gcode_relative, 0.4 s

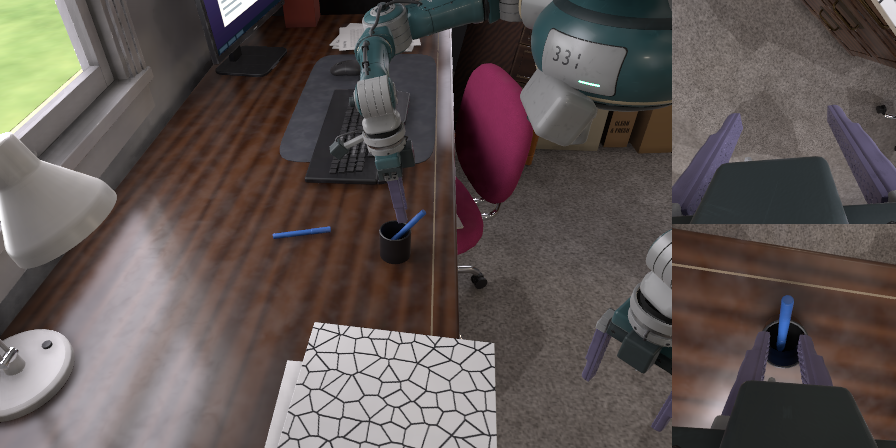R 342 -159 878, -13 13 -98, 70 72 1, 26. L 397 295 878, 0 0 -100, 0 -100 0, 80. Camera 872 387 1486, -44 -63 -64, -78 62 -7

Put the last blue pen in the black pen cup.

T1 G91 G1 X26.8 Y-59.0 Z-2.2 A-10.3 B-11.4 C5.4 S36.4
